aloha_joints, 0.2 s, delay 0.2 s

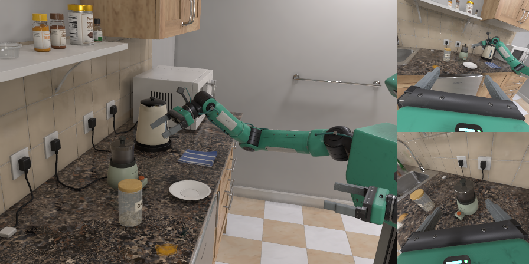R joints 49 69 -15 94 -121 64 17, 682 -600 200, 89 -9 -45, -11 -99 -2, 110. L joints 40 21 -13 130 -109 67 -2, 524 59 202, 43 -90 -7, -90 -43 0, 110. Torso joints 515. Camera 1306 570 649, -53 -78 -32, -83 55 5
[0.703, 0.364, -0.225, 2.262, -1.907, 1.176, -0.038, 1.00, 0.849, 1.203, -0.255, 1.649, -2.115, 1.126, 0.293, 1.00, 0.515]

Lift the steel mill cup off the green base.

[0.703, 0.364, -0.225, 2.263, -1.907, 1.176, -0.037, 1.00, 0.947, 1.084, -0.342, 1.484, -2.195, 1.100, 0.197, 1.00, 0.515]
